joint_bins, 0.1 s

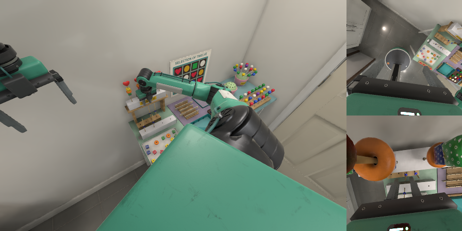R joints 34 57 -34 97 55 -89 41, 599 -459 201, 19 -7 -98, -30 -95 0, 30. L joints 111 11 -86 94 -69 96 -95, 498 -58 526, 0 0 -100, 0 -100 0, 110. Torso joints 767. Camera 102 -66 775, 39 -53 -75, -80 -59 0

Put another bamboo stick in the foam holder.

128 128 128 128 128 128 128 69 128 128 128 128 128 128 128 255 128
